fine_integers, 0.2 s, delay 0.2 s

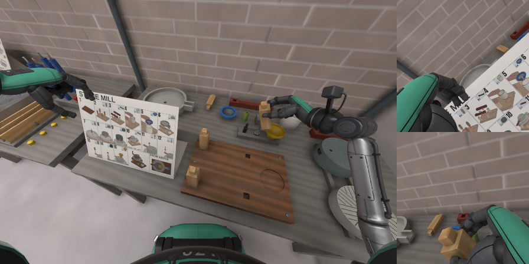R 514 -252 225, 36 70 -62, 92 -38 10, 30, tips 15 27 124, 23 71 125, 6 71 125, -10 43 56, -22 42 51. L 445 336 311, 23 -11 -97, -88 41 -26, 50, tips 15 -14 124, 24 -79 126, 6 -79 126, -10 -40 66, -21 -39 59. Base. Head 0 42. Camera 146 0 551, 64 0 -77, 0 -100 0
51415,-25178,22486,-20543,-14409,-10757,2978,1522,2655,12411,2279,7130,12520,621,7137,12502,-1043,4260,5579,-2202,4172,5091,44462,33570,31108,-16053,25155,-3251,5014,1486,-1402,12448,2407,-7919,12571,598,-7913,12558,-997,-4019,6565,-2129,-3864,5934,0,0,0,-8,7342

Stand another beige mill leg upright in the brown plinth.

45005,-23046,17456,-18334,-12093,-12821,1508,2014,6715,10506,2083,4931,11831,544,4968,11614,-1064,4283,5555,-2159,4172,5085,44461,33579,31107,-16052,25148,-3243,5025,1462,-1422,12451,2411,-7923,12569,595,-7895,12554,-1006,-4040,6561,-2097,-3866,5933,6,16,1,20,7342
